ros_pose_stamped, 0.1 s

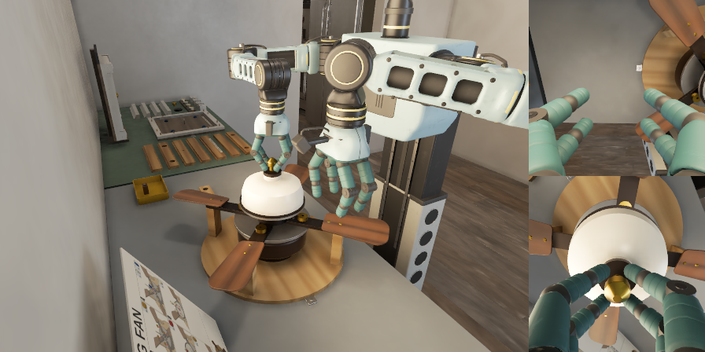R 388 -18 266, 0 0 -100, -81 59 0, 13, tips 19 -14 131, 19 15 131, -19 14 131, -19 -15 131. L 413 281 330, 0 0 -100, -1 -100 0, 54, tips 18 35 131, 19 -36 131, -19 -35 131, -19 35 131. Base. Camera 744 684 631, -38 -80 -46, -90 43 -1
right_pose: {position: {x: 0.3883, y: -0.0180, z: 0.2660}, orientation: {x: -0.455, y: 0.890, z: -0.002, w: 0.000}}
right_gripper: {position: 0.0134}
right_thumb: {thumb_x: 0.0188, thumb_y: -0.0144, thumb_z: 0.1315}
right_index: {index_x: 0.0186, index_y: 0.0151, index_z: 0.1314}
right_middle: {middle_x: -0.0186, middle_y: 0.0145, middle_z: 0.1312}
right_ring: {ring_x: -0.0186, ring_y: -0.0146, ring_z: 0.1313}
left_pose: {position: {x: 0.4130, y: 0.2813, z: 0.3299}, orientation: {x: -1.000, y: 0.007, z: -0.001, w: 0.002}}
left_gripper: {position: 0.0544}
left_thumb: {thumb_x: 0.0185, thumb_y: 0.0349, thumb_z: 0.1313}
left_index: {index_x: 0.0186, index_y: -0.0357, index_z: 0.1308}
left_middle: {middle_x: -0.0186, middle_y: -0.0348, middle_z: 0.1311}
left_ring: {ring_x: -0.0186, ring_y: 0.0348, ring_z: 0.1314}
base: {forward: 0.0000, left: 0.0000, turn_left: 0.000}

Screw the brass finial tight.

right_pose: {position: {x: 0.3875, y: -0.0179, z: 0.2661}, orientation: {x: -0.683, y: 0.730, z: -0.002, w: 0.000}}
right_gripper: {position: 0.0139}
right_thumb: {thumb_x: 0.0189, thumb_y: -0.0147, thumb_z: 0.1315}
right_index: {index_x: 0.0186, index_y: 0.0149, index_z: 0.1309}
right_middle: {middle_x: -0.0186, middle_y: 0.0149, middle_z: 0.1311}
right_ring: {ring_x: -0.0186, ring_y: -0.0149, ring_z: 0.1313}
left_pose: {position: {x: 0.4129, y: 0.2815, z: 0.3299}, orientation: {x: -1.000, y: 0.007, z: -0.001, w: 0.002}}
left_gripper: {position: 0.0545}
left_thumb: {thumb_x: 0.0187, thumb_y: 0.0352, thumb_z: 0.1304}
left_index: {index_x: 0.0186, index_y: -0.0361, index_z: 0.1308}
left_middle: {middle_x: -0.0186, middle_y: -0.0356, middle_z: 0.1310}
left_ring: {ring_x: -0.0186, ring_y: 0.0347, ring_z: 0.1315}
base: {forward: 0.0001, left: -0.0002, turn_left: 0.000}
